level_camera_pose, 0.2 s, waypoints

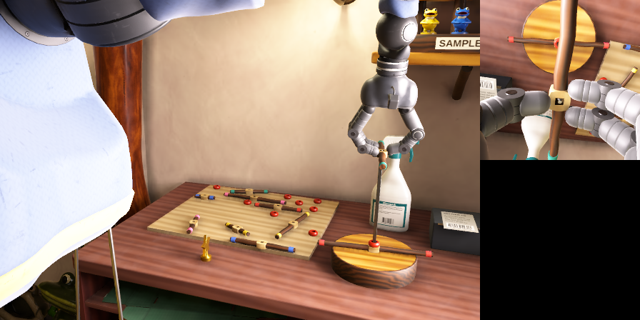R 310 243 940, 3 98 18, -97 -2 25, 15, tips 0 -21 158, 15 17 160, -15 16 160. Base. Camera 524, 0 27 96, 100 0 0
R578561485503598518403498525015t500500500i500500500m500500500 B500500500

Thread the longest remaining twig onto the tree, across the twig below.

R577562485503598518403498525000t500503499i500498499m500498499
